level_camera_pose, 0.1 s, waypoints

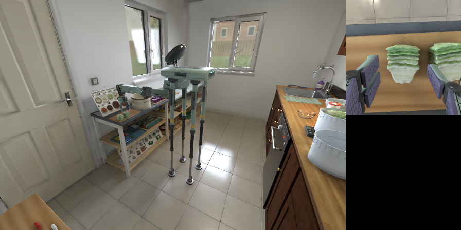R -529 589 1472, 7 100 -5, -54 0 -84, 68. Base. Camera 1467, 0 41 91, 100 1 0
R368647618507600495446500416068 B500500500

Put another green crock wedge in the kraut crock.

R369654617507600495447500415068
